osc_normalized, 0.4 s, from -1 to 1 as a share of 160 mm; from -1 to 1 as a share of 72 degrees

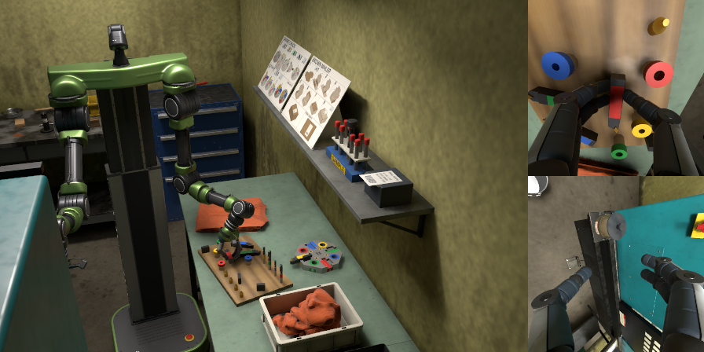R 778 -342 328, 67 -7 -74, 74 -7 67, 70, tips 0 -44 146, 12 43 147, -12 43 147. L 370 317 53, 3 1 -100, -8 -100 -1, 14, tips 0 17 145, 12 -14 146, -12 -14 147. Base. Camera 2133 -184 1386, -83 31 -46, 36 93 -1

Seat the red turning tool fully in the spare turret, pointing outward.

[-0.002, 0.001, 0.002, 0.000, 0.000, 0.000, -0.12, 0.000, 0.000, 0.000, 0.000, 0.000, 0.000, 0.000, 0.000, 0.000, 0.005, 0.032, 0.246, 0.125, -0.198, -0.210, 1.00, 0.000, 0.000, 0.000, 0.000, 0.000, 0.000, 0.000, 0.000, 0.000, 0.000, 0.000, 0.000]
